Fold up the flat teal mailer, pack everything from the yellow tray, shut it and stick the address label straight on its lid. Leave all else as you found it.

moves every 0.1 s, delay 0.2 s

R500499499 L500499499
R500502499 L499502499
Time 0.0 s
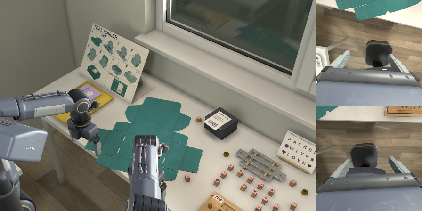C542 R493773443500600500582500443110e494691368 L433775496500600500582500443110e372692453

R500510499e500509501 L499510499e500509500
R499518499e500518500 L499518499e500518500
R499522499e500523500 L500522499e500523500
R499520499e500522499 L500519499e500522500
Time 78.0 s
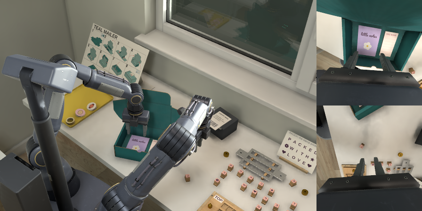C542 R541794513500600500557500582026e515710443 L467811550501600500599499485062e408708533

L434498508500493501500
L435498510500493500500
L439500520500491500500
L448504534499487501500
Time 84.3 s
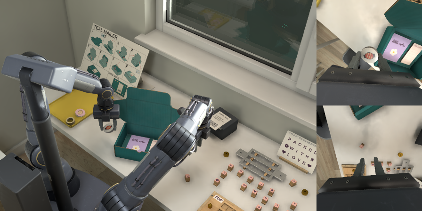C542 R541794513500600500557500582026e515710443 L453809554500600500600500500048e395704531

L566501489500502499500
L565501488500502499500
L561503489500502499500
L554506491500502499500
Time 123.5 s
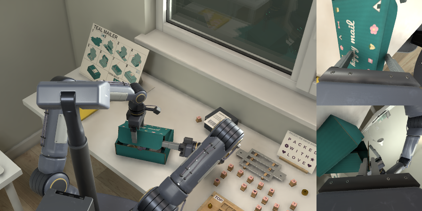C542 R509805528403500525479447418010e561737475 L480808546500600500475500403094e418716510

R535488498492514509508 L500501504500500500482
R529490504488522514500 L500501505
R521494509486527517500 L500501506500500500473
R517497511485529519500 L500501505
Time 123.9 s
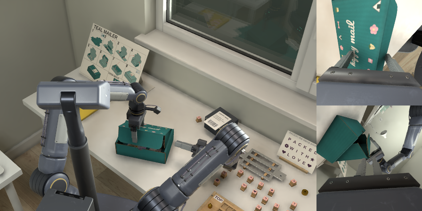C542 R523801528410492543471436429018e564736468 L480808548500600500475500403080e419716511

R517498511485530519504 L500501504500500500491
R518499511485530518500 L500501505
R519500510484530518500 L500502504
R519500509484530519500
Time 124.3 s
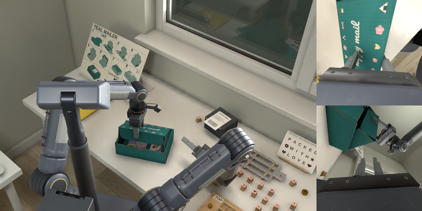C542 R531800533441485579467414460022e566734462 L481807550500600501475501403061e419717512

R519501508485530519504
R520501508485530518500
R521502508484530518500
R522504509484530519500
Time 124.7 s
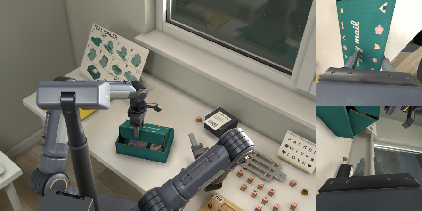C542 R541801537489498599486401497026e563729458 L481807550500600501475501403060e420717512

R523507511484530519503
R526512519485529518500
R528516528486527516500
R526519538491518511500
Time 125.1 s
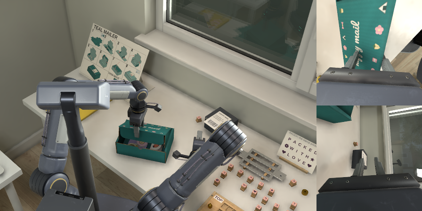C542 R550804542523520595512402517029e555721460 L481807550500600501475501403060e420717512

R522520542496508505500
R518517536
R512511525500501500500
R506505512
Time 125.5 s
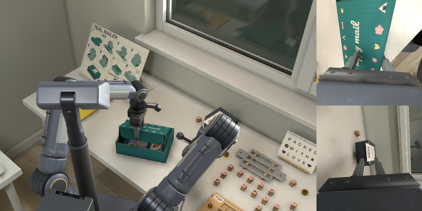C542 R559813560536531588526406523029e554726471 L481807550500600501475501403060e420717512

hold
hold
R503502506500500500497 L497504494
R506505513500500500494 L496506488
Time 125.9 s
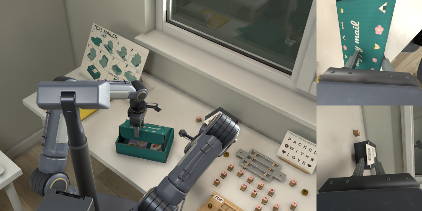C542 R560814562536531588526406522029e555728473 L481808550500600501475501403060e420717512

R507506516 L495510485
R506505514500500499491 L495514486498500501503
R505504513 L496518489
R504502510500500500480e504507504 L496521490
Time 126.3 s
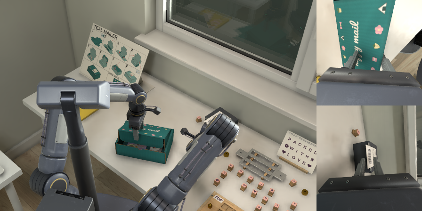C542 R563817568536531588526406522020e555732477 L480810547501600503475503403063e419716510

R502501506 L497523491
L497524492
L498516496
L498507498
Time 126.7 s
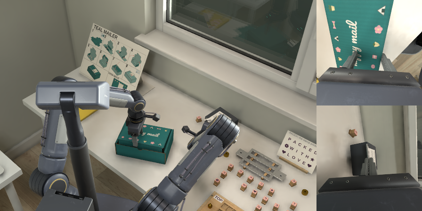C542 R564816570537529588525405521000e556734478 L479817544501600504475504403067e420716511

L498491499
L495477503496500501483
L487470517
R500503500 L476472530500500500468
